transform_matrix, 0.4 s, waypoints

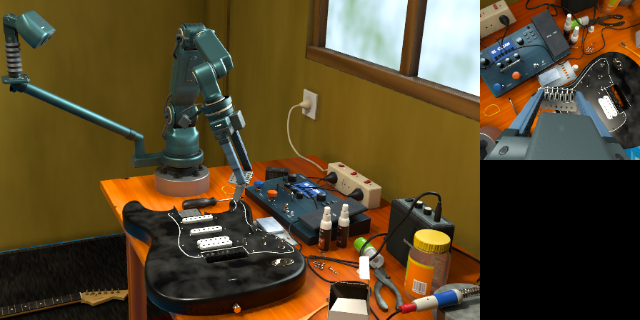R 314 41 872, 20 34 -92, 82 -56 -2, 63. Camera 1474 -485 1359, -86 38 -34, 40 92 3
matrix: 0.527 0.825 0.204 0.314 0.753 -0.565 0.338 0.041 0.394 -0.025 -0.919 0.872; gripper: 0.063

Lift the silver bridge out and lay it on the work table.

matrix: 0.018 1.000 -0.006 0.219 0.831 -0.012 0.556 0.103 0.555 -0.015 -0.831 0.846; gripper: 0.053
